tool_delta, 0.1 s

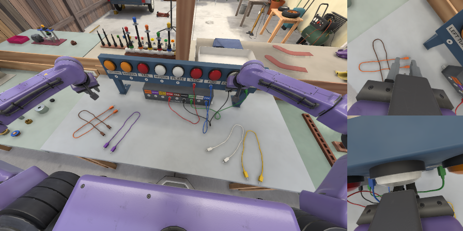R 311 452 487, 8 85 51, 99 0 -15, 12. L -424 431 452, -27 86 43, 84 -1 54, 30. Base. Head 7 56. Camera 625, 0 83 56, 100 0 0

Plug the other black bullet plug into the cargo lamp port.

R503501502500500500488 L501503503500500500500 B500500500
